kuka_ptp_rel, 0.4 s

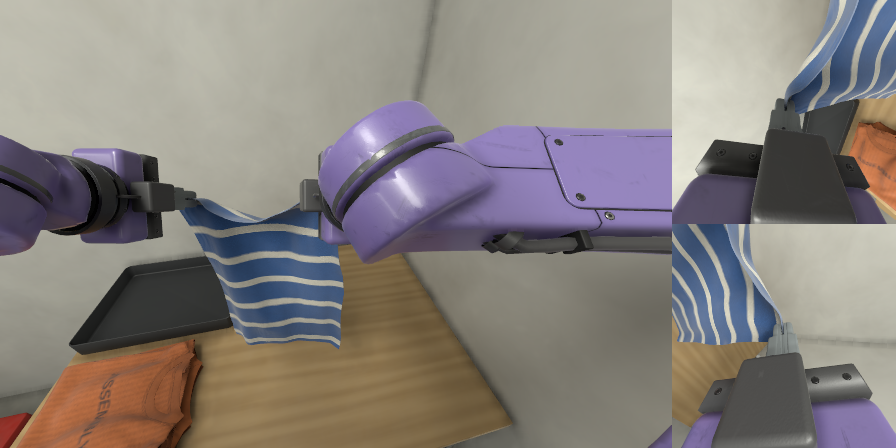R joints 159 37 76 121 -62 -88 25, 429 -52 1403, 87 10 -48, 49 -9 87, 2. L joints 167 56 59 124 -66 -74 -10, 475 162 1399, 85 -16 -50, -49 9 -87, 2. Torso joints 831. Base. Head -10 35. Camera 136 -16 1565, 81 -14 -57, -17 -98 0

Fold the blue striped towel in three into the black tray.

R: PTP_REL {A1 0.17, A2 0.13, A3 0.06, A4 0.17, A5 0.15, A6 -0.09, A7 0.07}
R: GRIP(4.7)
L: PTP_REL {A1 0.18, A2 0.01, A3 0.06, A4 0.13, A5 0.13, A6 -0.13, A7 0.14}
L: GRIP(3.2)
